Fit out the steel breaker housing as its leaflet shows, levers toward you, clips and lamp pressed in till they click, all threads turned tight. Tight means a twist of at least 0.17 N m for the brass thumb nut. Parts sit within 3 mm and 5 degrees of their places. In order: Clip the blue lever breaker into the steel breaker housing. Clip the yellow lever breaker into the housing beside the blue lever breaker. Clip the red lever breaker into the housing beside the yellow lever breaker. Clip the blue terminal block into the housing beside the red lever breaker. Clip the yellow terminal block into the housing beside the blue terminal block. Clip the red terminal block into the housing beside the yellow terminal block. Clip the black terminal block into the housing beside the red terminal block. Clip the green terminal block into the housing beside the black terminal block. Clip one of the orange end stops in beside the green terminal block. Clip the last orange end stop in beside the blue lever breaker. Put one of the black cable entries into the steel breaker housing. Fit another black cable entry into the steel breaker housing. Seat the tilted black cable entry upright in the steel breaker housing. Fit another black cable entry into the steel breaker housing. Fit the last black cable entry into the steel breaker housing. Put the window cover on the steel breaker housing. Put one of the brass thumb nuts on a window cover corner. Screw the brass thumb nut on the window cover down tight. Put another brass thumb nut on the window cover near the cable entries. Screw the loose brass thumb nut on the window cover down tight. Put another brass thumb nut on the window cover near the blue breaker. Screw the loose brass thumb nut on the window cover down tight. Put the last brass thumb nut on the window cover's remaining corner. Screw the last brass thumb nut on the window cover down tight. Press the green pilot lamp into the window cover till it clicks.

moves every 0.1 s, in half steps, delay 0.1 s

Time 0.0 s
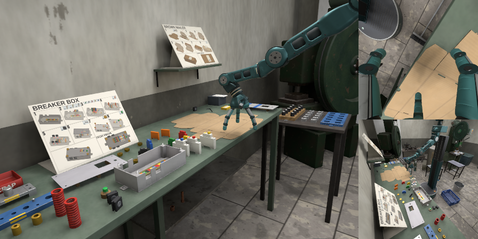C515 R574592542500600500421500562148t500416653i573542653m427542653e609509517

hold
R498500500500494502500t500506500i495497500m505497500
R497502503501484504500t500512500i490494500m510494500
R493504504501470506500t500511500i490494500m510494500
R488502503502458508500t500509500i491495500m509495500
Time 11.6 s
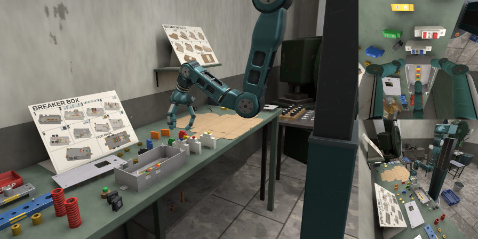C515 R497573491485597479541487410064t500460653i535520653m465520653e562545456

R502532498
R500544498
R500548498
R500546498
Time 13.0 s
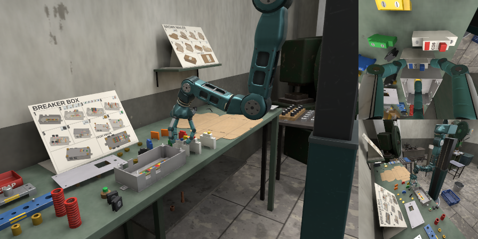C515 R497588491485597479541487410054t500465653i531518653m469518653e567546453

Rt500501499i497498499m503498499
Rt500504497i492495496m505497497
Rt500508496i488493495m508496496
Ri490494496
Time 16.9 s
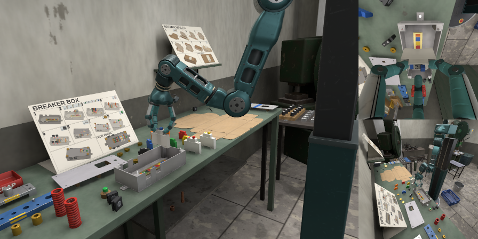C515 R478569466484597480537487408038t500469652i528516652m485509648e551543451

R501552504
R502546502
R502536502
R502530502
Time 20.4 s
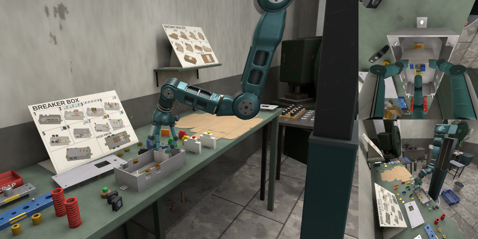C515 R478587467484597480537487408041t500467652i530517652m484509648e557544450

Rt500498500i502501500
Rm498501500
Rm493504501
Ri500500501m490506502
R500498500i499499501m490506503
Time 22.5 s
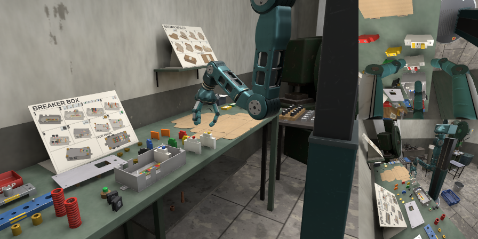C515 R526574507482596481530487406063t500460652i535520653m466520652e573546452

R513500512
hold
R500500500
hold
R500500500500502500500
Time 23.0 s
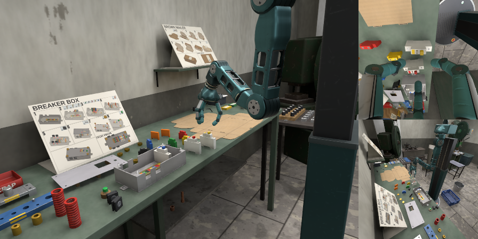C515 R528574508482597481530487405063t500460652i535520653m466520652e573546452

R500500500
hold
hold
R500522500
R502544500
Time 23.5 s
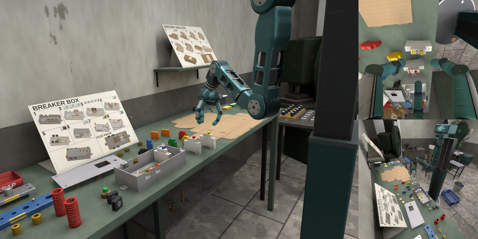C515 R528575509482597481529487405063t500460652i535520653m466520652e573546451

R502554498
R502550500
R502540500
R500530500
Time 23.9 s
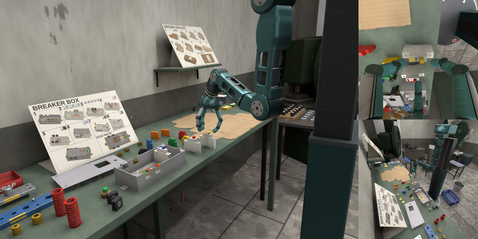C515 R528585508482597481529487405063t500460652i535520653m466520652e575547448

R500516500
hold
hold
Rt500503500i497498500m502499500
Rt500508500i492496500m507496500
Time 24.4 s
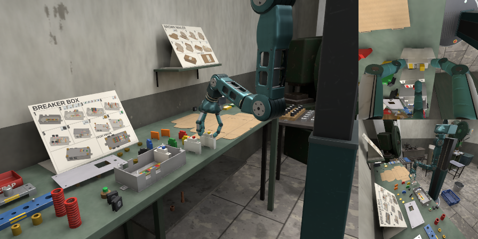C515 R528588508482597481529487405063t500460652i535520653m466520652e576547447

Rt500512500i489494500m510494500
Rt500511500i490494500m510494500
Rt500500499i498499498m501499499
Rt500503497i493496496m503498497
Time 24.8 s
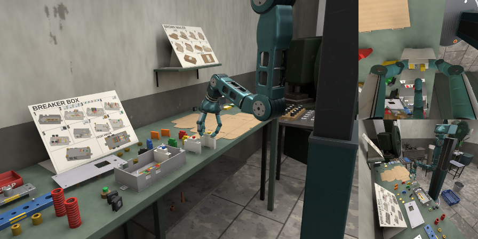C515 R528588508482597481529487405046t500468653i529517654m475514652e576547447

Rt500507496i488493494m506497496
Ri489494496
Rt500511497i489493496m506496498
hold
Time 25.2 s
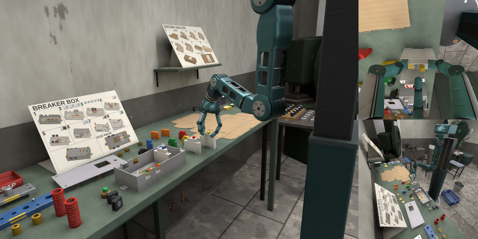C515 R528588508482597481529487405042t500467652i527516652m480512649e576547447

Rm502499500
hold
hold
R500490500
R500480500
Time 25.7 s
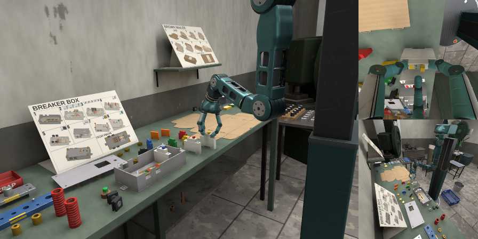C515 R528588508482597481529487405040t500468652i527516652m482510648e576547447

R500472500
R500468500
R500472500500500498500
R500478500
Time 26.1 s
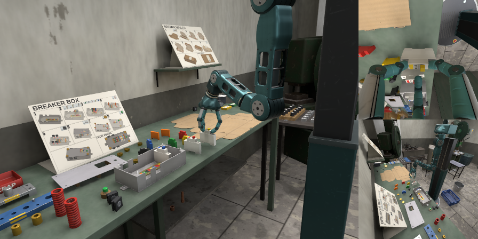C515 R528582508482597482529487405039t500468652i527516652m483510648e575546449

R500486500
hold
hold
hold
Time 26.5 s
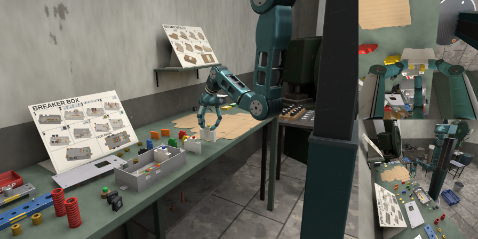C515 R528580508483597481529487405039t500468652i527516652m483510648e574546450

R496480499
R489456496
R473436485500498500500
R451430471500496500500
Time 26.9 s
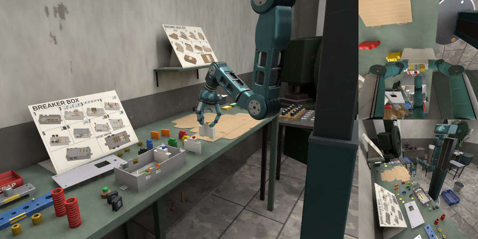C515 R526572507483597481530487405039t500468652i527516652m483510648e572546453

R428436447498494500500
R411448430498494500500
R402464417496494503500
R399478412496494503500
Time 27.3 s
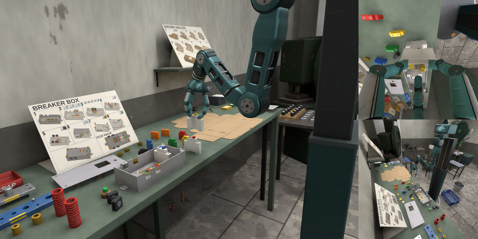C515 R508561494483596480533487407039t500468652i527516652m483510648e564545457

R403490409496494503500
R405494411498494500500
R410498414500496500500
R417502418502498502500
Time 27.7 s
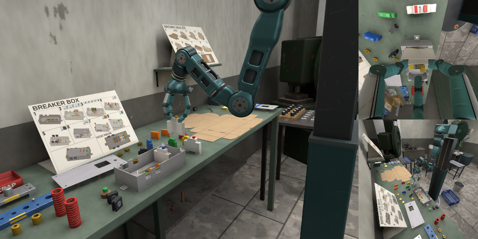C515 R488560475484596479537486408039t500468652i527516652m483510648e553543455

R432510432
R446518445502500500500
R465522466
R480520481
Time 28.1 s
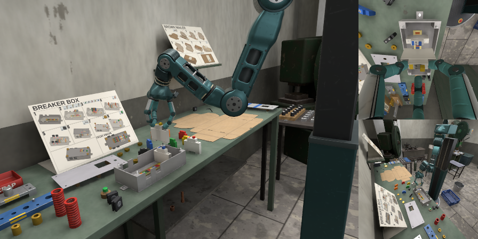C515 R476563463484597480537488408039t500468652i527516652m483510648e547541451

R490512492
hold
hold
hold
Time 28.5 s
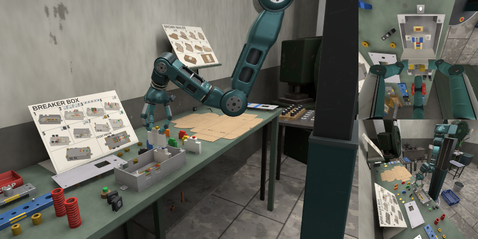C515 R475565462484597480537487408039t500468652i527516652m483510648e547541450

hold
Ri489492496
Ri489492496
Ri489492496
Ri489492496
Ri489492496
R500502500i489492496
R500514502502500498500i489492496
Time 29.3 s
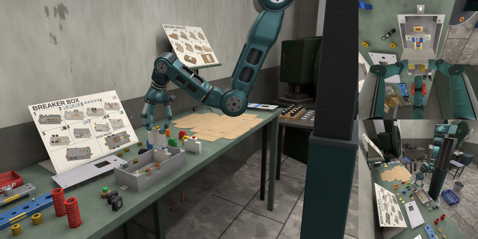C515 R475565462484597480537487408039t500468652i528516652m483510648e547541451

R502528502504500497500i489492496
R502544500504500497500i489492496
R500552500504500497500i489492496
R500554502i489492496
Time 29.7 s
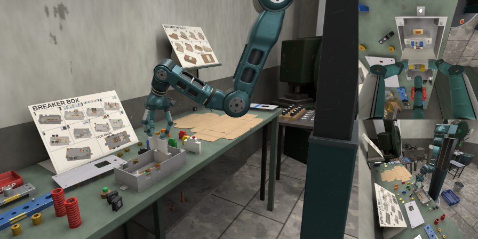C515 R475573462486597482537489408039t500468652i528516652m483510648e550542450

R502548502i489492496
R503538504i489492496
R505530505i489492496
R505522505i489492496
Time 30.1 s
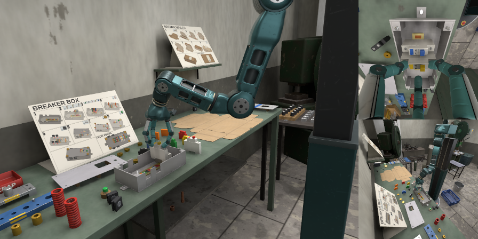C515 R476582463486597483537489408039t500468652i528516652m483510648e553543450

R503518504i489492496
R500516502i489492496
R500516500i489492496
R500514500i489492496
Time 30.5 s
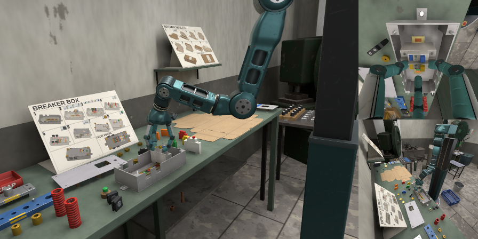C515 R476586463486597482537489408039t500468652i528516652m483510648e554544450

R500512500i489492496
R502510500i489492496
R502510500i489492496
Ri489492497
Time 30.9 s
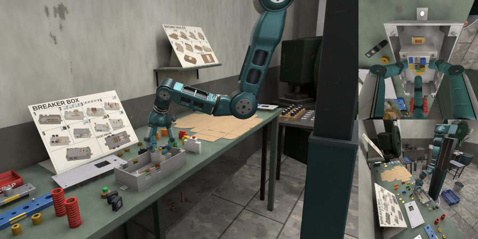C515 R476587463485597483537489408039t500468652i528516652m483510648e554544450

R500510500i489492497
Ri489492497
Ri489492497
Ri489492497
Ri489492497
Ri489492497
R502514498i489492497
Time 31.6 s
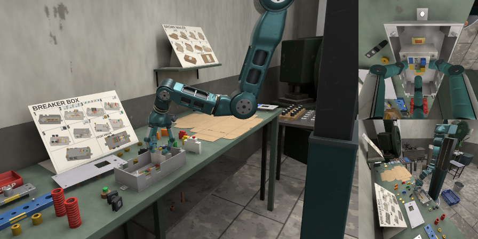C515 R476587463486597483537489408039t500468651i528516652m483510648e554544450

R502516498i489492497
R501518496i489492497
R501520496i489492497
R501524496i489492497
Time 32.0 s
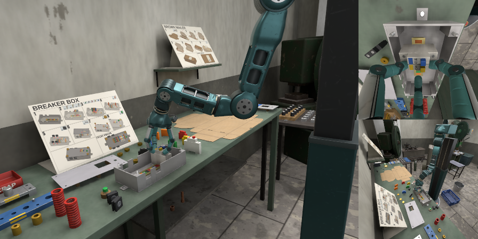C515 R476588463485597483537490408039t500469651i528516651m483510648e554544449

R501526494500500498500
hold
hold
hold
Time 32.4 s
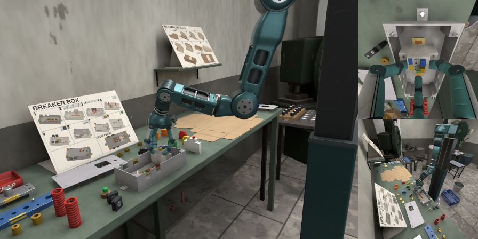C515 R476588463485598484537491407039t500468651i527516651m483510648e554544449

R502514498
R502504498
R500498500
R500494500t500507498i491495497
Rt500502499i497498499
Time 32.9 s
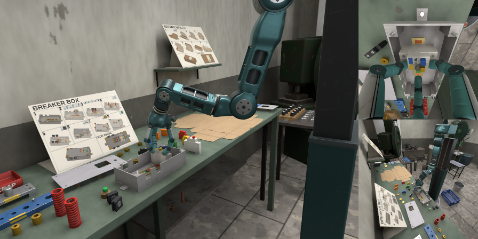C515 R476588463486598483537489408040t500468652i528516652m483510648e554544449

Rt500499500i500500499
Ri501500499m499501500
Rt500499499i501501499m498501500
Rm497502501
Rt500499499m498501500
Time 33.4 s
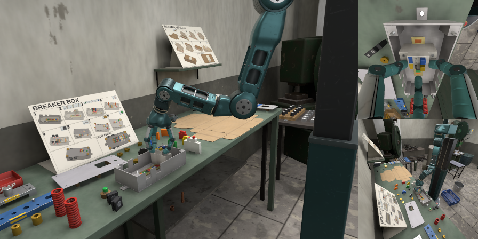C515 R476587463486598483537489408044t500465651i530517651m481511649e554544449

Rt500499500
R500496500
R500482500
R500464502t500501500m499501500
R505448505t500501501i500500501m493504502
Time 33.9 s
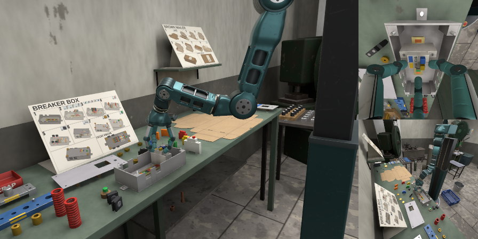C515 R476585463486598483537489408045t500465651i530517651m480512648e553543450

R513442514502500498500t500497501i503502501m489506503
R536462538505498495500t500495501i504502501m488507503
R563486561509496492500
R582502576510496490500i503502500m495503501
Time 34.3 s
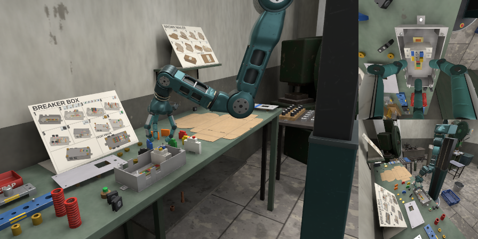C515 R481576469488598486537491408057t500462652i532519652m469518651e556544451

R587504581512498489500
R582500578512498489500
R575498571512496489500
R562500557511496492500
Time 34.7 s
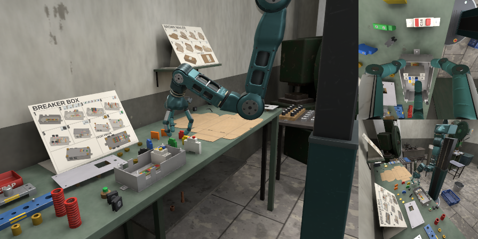C515 R499575485495600493539496408062t500461652i535520652m466520652e565546452

R550502545509498494500
R537500533507498495500
R525498524505500495500
R513500512
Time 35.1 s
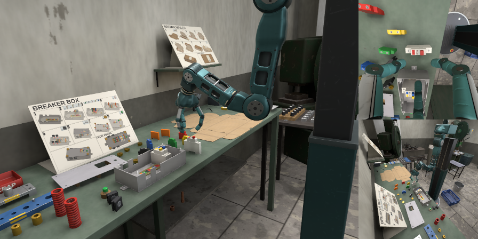C515 R509575494500600499541499409063t500461652i535520652m466520652e569546451

hold
hold
hold
hold
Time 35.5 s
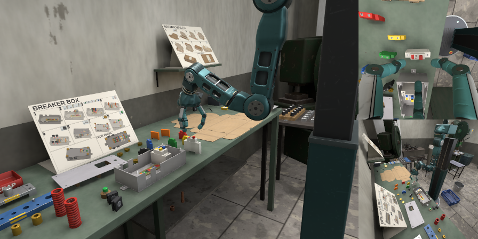C515 R510576495501600500540499408063t500461652i535520652m466520652e569546451

hold
hold
R500522500500498500500
R500544500
R500554498500498502500
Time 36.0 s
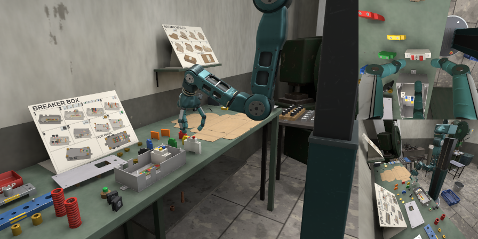C515 R510580495501600500541499409063t500461652i535520652m466520652e570546450

R500550498
R500540498
R500530500
R500516500
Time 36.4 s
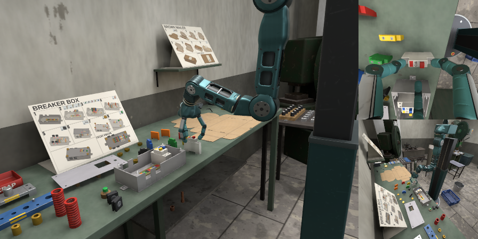C515 R510589495500600500542500409063t500461652i535520652m466520652e573546449

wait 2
Rt500502500i498499500m502499500
R500500500t500508500i493496500m507496500
Rt500511500i490494500m510494500
Rt500511500i490494500m510494500
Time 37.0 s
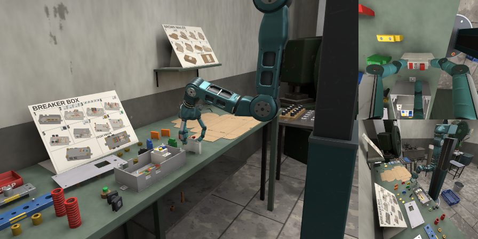C515 R510589495500600500541500409054t500465652i531518652m470518652e574546448

Rt500500499i499500500m500500499
Rt500502498i495497497m502499498
Rt500506497i490494496m505497497
Rt500508497i490494496m508496497
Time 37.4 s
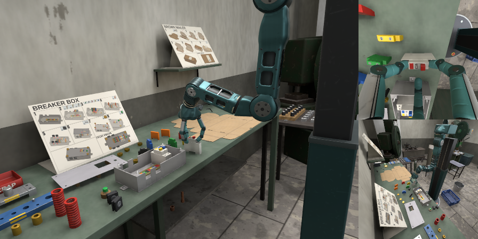C515 R510589495500600500541500409047t500467652i529517652m475514651e574546448

Rt500511497i489494496m508495497
Ri489493496
Rm503498499
Rm501499500
